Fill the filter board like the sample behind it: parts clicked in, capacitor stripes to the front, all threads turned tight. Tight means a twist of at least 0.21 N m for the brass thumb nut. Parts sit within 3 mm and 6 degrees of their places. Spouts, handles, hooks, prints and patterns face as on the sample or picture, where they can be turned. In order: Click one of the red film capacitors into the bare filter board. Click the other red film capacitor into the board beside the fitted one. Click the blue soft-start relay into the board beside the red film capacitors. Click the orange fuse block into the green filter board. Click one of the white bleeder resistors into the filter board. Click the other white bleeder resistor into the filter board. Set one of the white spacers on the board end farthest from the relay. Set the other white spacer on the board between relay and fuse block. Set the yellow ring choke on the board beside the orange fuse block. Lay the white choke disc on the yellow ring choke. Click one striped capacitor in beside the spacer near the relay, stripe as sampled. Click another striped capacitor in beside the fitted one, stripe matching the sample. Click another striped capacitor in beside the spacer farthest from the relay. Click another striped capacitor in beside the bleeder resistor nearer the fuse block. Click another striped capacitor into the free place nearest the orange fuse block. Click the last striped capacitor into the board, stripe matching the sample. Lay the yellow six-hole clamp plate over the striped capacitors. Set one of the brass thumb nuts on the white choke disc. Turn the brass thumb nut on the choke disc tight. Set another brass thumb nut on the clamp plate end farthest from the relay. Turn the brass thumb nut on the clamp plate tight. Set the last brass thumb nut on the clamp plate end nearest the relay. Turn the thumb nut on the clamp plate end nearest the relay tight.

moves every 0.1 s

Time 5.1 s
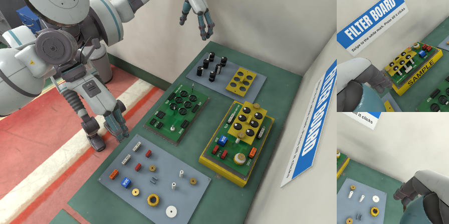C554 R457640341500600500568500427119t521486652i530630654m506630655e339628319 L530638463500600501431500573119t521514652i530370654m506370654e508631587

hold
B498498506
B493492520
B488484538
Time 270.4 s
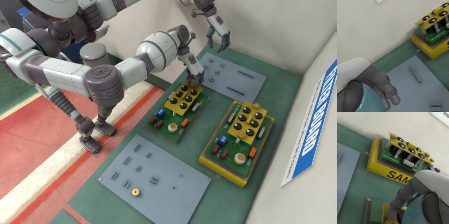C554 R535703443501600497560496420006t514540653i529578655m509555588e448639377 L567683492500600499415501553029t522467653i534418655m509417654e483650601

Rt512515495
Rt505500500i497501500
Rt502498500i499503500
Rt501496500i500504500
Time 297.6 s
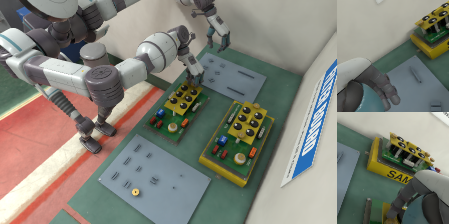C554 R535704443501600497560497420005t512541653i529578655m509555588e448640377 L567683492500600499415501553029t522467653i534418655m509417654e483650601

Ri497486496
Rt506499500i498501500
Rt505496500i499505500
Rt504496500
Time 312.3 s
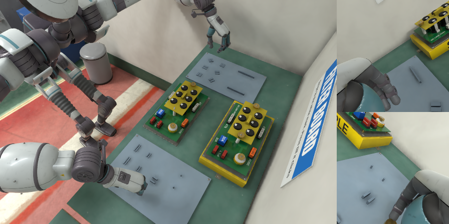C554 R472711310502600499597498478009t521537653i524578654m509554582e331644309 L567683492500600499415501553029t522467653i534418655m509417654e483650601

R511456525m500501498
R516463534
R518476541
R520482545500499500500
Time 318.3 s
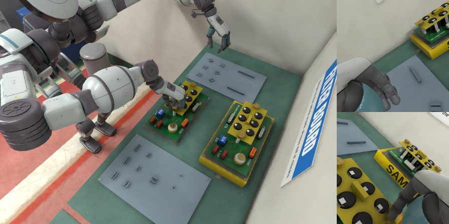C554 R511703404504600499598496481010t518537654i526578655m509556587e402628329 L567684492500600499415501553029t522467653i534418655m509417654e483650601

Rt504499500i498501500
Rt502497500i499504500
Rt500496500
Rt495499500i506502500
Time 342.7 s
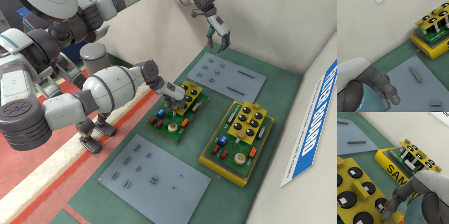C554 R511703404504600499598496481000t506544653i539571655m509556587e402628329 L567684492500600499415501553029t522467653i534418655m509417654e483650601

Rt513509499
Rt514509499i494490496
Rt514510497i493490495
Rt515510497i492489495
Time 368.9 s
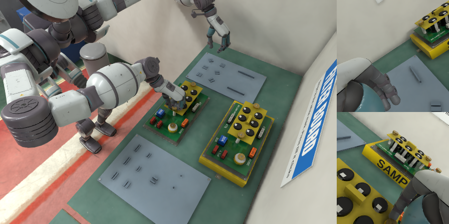C554 R511704404503600499592497460008t520538652i524578654m509554589e406627332 L567684492500600499415501553029t522467653i534418655m509417654e483650601

R500499500499516500500t505521494m500500496
R500499500499516500500i503479493m500500496
R499500500499517500500m500500496
R499500500500517500500t509522493m500500496e515496513
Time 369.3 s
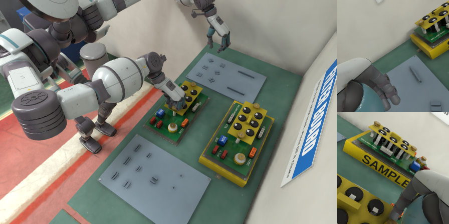C554 R511704405503600498580496440008t516538652i524578654m509555583e412626337 L567684492500600499415501553029t522467653i534418655m509417654e483650601

R499500500500515500500
R499499500499511501500t512522493m500501497
R499500500499508501500
R499500500500498499500
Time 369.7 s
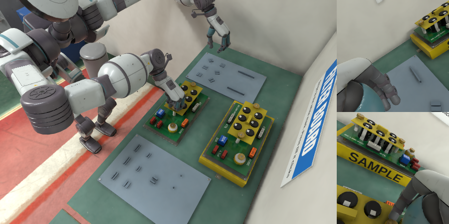C554 R511704405503600497569496427008t515538652i525578654m509556579e416625341 L567684492500600499415501553029t522467653i534418655m509417654e483650601

Rt514522494i502480493
hold
R500500500
Rt514522493
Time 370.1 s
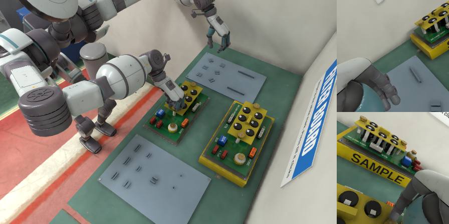C554 R511704405504600498572496431008t516538652i524578654m509556579e415626339 L567684492500600499415501553029t522467653i534418655m509417654e483650601

Rt509515496i501487496
R499499500t502504499i500497499
Rt500499500i500501500
R499499500
Rt501499500
R499499500t501499500i500500499
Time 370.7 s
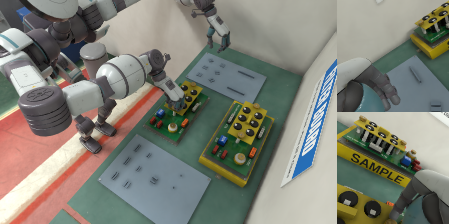C554 R511704405504600498572496430012t515536652i524580655m509556579e415626339 L567684492500600499415501553029t522467653i534418655m509417654e483650601

R500499500500499501500t501498500i500501500
R500500500500493501500i500501500
R500500500500487500500i500501500e488501490
R499500499501485499500
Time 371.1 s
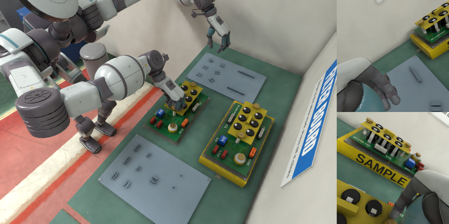C554 R511704405503600498576496435014t516535652i524582655m509556579e413626338 L567684492500600499415501553029t522467653i534418655m509417654e483650601

R499500499501485500500
R500501500500485500500t502499500m500499506e487502490
R501501500500484500500t503499500i499500500m500500507
R500500500500484500500t504499500m500500507
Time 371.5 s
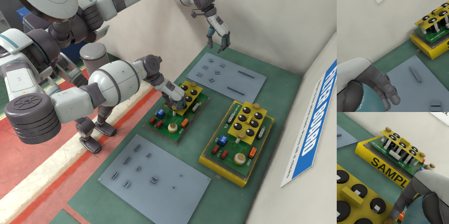C554 R511704405503600498590496458015t518534652i524582654m509555584e407627333 L567684492500600499415501553029t522467653i534418655m509417654e483650601

R500500499501485500500t503499501m500500507
R500500499501485500500m500498505e488505491
R500500499501487499500m500499504
R500500500501493499500t501500500m499500502
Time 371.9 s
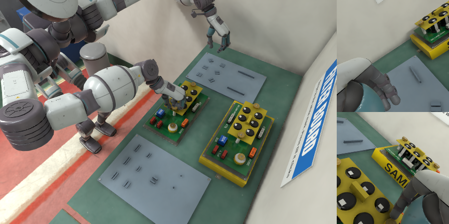C554 R511704404504600499597496476015t520533653i523582654m509554591e402629329 L567683492500600499415501553029t522467653i534418655m509417654e483649601

Ri500501500m499501502
R500500500500500500500
Rm500500501
Rt500502500i500499500
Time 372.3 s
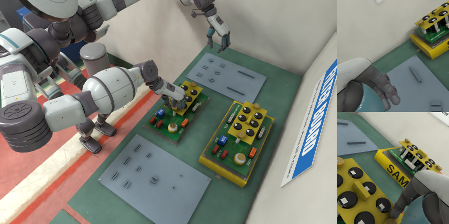C554 R511704405504600500598496480016t521533653i523583655m508554593e402630329 L567684492500600499415501553029t522467653i534418655m509417654e483649601

Rt500505500i500496500
hold
Rt500504500i500496500
Rt500501500i500498500
Rt501510497i502490497m500500497
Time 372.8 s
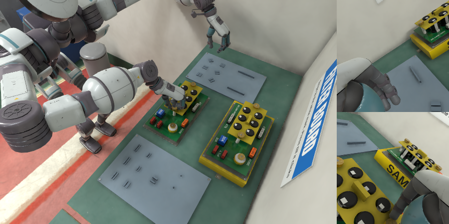C554 R510704405504600500598496480011t521536653i523581655m508554593e402630329 L567684492500600499415501553029t522467653i534418655m509417654e483649601

Rt502519494i503482494m500499496
Rt502522493i503478493m500500496
Rm500500496
Rt502522493m500500496
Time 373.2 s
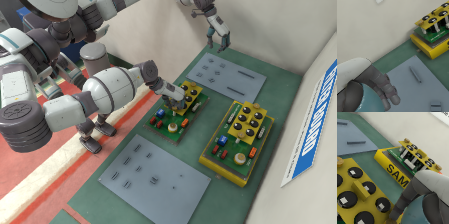C554 R510704404504600500598496480008t522538653i523579654m508554587e402630329 L567684492500600499415501553029t522467653i534418655m509417654e483649601

R500500500500501500500m500500496
R500500500500507500500m500500496
R500500500500512500500e510495508
R500500501500515500500m500500496
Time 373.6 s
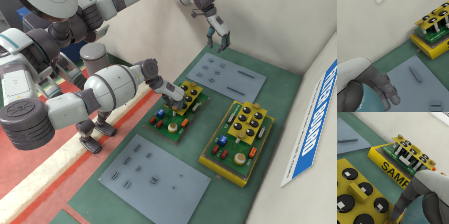C554 R511704405504600500595496470008t521538653i523579654m509554583e404629330 L567684492500600499415501553029t522467653i534418655m509417654e483649601

R500499500500516500500
R500499500500516500500e514493512
R500500500499516500500t506521493m500501498
R500500500499516501500
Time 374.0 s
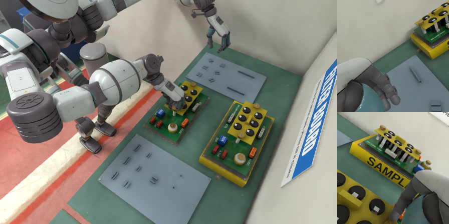C554 R511704405504600499584496446008t517539652i523578654m509555579e409627334 L567684492500600499415501553029t522467653i534418655m509417654e483650601

R500499500500516501500
R499499500500517500500t509522493m500501499
R499500500499516500500e514496512
R499500500499511501500t512522493
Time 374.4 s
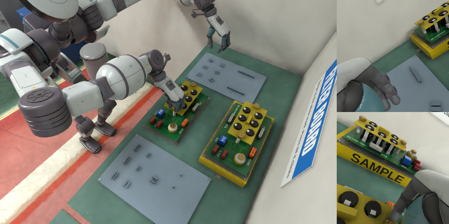C554 R511704405504600498570496429008t514539652i524578654m509556578e415626339 L567684492500600499415501553029t522467653i534418655m509417654e483650601

R499499500499507501500
R499500500500497500500
Rt514522493
hold
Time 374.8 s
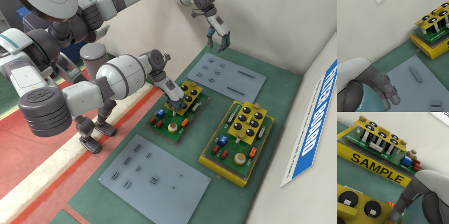C554 R511704405504600498572496430008t515539652i524578654m509556578e415626339 L567684492500600499415501553029t522467653i534418655m509417654e483650601

hold
Rt514522493
R499499500t507511497i501490497
Rt501500500i500499500
R500492500t500499500i500501500
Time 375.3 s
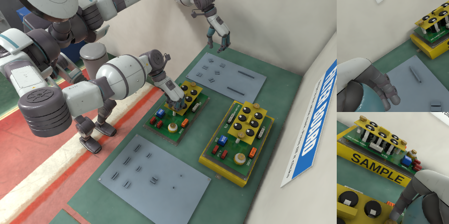C554 R511704405504600498572496430009t515538652i524579654m509556578e415626339 L567684492500600499415501553029t522467653i534418655m509417654e483650601

R500480500
R499467500500499500500t500499500i500501500e492483500
R497459499501497500500t502495500i499504500m500499505e487478499
R493455497501496501500t504492501i499508500m500498509e482478496
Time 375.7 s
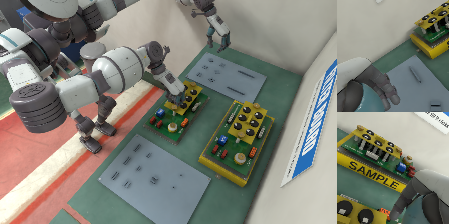C554 R510691404504600499573496432012t516536652i523581655m509556579e411620339 L567684492500600499415501553029t522467653i534418655m509417654e483650601

R487455494500495501500t505489501i499511500m500499510e477480492
R479461489500495501500t504489501i499512500m500500505e471483488
R470470485501495501500t502488500i499511500m500501504e464488483
R464482482501495502500t501488500i499511500m500500504
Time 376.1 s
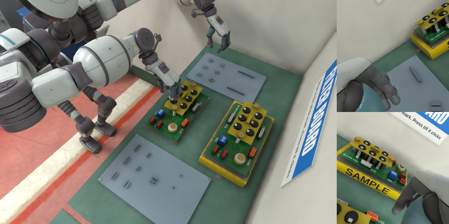C554 R501675400503600499578498437032t521523653i522595655m509555589e399613333 L567684492500600499415501553029t522467653i534418655m509417654e483650601

R461492481501495501500t500490500i499509500m500500504
R463499482500495501500i500505500e464519475
R467503483500496502500e471525478
R474507486500497502500e475517484
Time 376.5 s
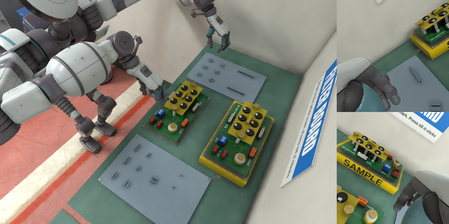C554 R487673393502600500582498443045t521513653i521603655m509555593e383619323 L567684492500600499415501553029t522467653i534418655m509417654e483650601

R481510491501498501500
R488509495500498501500
R495504498500499501500
hold
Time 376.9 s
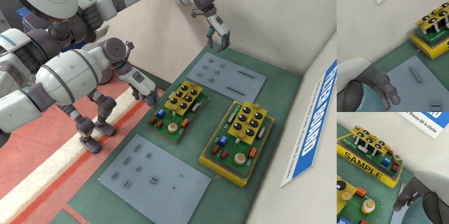C554 R480676389501600500584499445046t521513653i522603655m509555593e377622320 L567684492500600499415501553029t522467653i534418655m509417654e483650601

hold
hold
hold
hold
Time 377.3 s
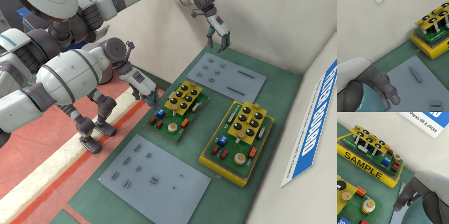C554 R480676389500600500584500445046t521513653i522603655m509555593e377622320 L567684492500600499415501553029t522467653i534418655m509417654e483650601

hold
hold
hold
hold
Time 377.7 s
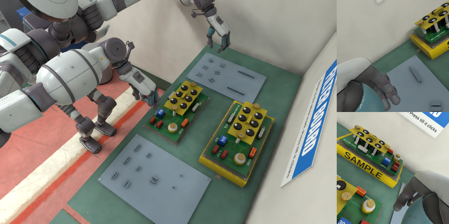C554 R480676389500600500584500445046t521513653i522603655m509555593e377622320 L567684492500600499415501553029t522467653i534418655m509417654e483650601

done
